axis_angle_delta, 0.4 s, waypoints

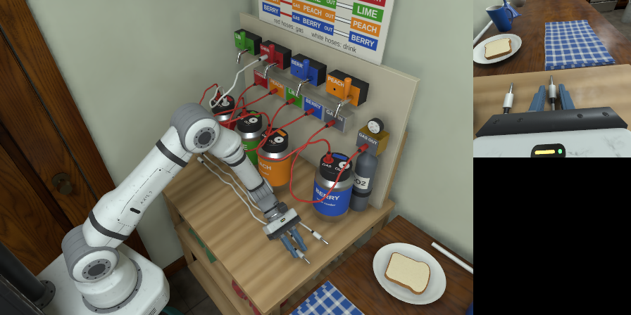R 463 -371 21, -27 -77 -58, -95 32 0, 26. Base. Camera -83 -614 966, 57 47 -67, 56 -82 -9

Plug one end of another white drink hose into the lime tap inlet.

position: 0.0 0.0 -0.6; rotation: -0.14 -0.75 0.64 0.1; gripper: 0.0
base: 0.0 0.0 0.0
